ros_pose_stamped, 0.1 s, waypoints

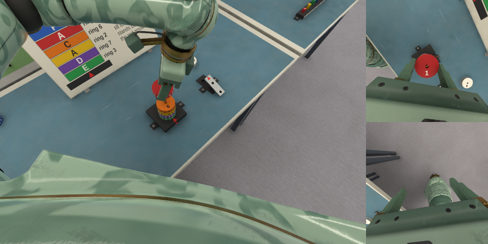R 340 -423 186, 0 0 -100, -84 -54 0, 110. L 392 127 165, -7 30 -95, 98 20 -1, 56. Base. Head 12 64. Camera 123 13 542, 42 9 -90, 22 -98 0
right_pose: {position: {x: 0.3399, y: -0.4231, z: 0.1863}, orientation: {x: 0.877, y: -0.480, z: 0.000, w: 0.002}}
right_gripper: {position: 0.1100}
left_pose: {position: {x: 0.3916, y: 0.1266, z: 0.1648}, orientation: {x: -0.627, y: -0.763, z: -0.095, w: 0.126}}
left_gripper: {position: 0.0561}
base: {forward: 0.0000, left: 0.0000, turn_left: 0.000}
head: {pan: 0.217, tilt: 1.121}

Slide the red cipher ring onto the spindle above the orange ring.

right_pose: {position: {x: 0.3403, y: -0.4222, z: 0.1867}, orientation: {x: 0.877, y: -0.480, z: 0.000, w: 0.002}}
left_pose: {position: {x: 0.3915, y: 0.1249, z: 0.1554}, orientation: {x: -0.631, y: -0.760, z: -0.096, w: 0.124}}
left_gripper: {position: 0.0461}
base: {forward: 0.0001, left: -0.0003, turn_left: 0.000}
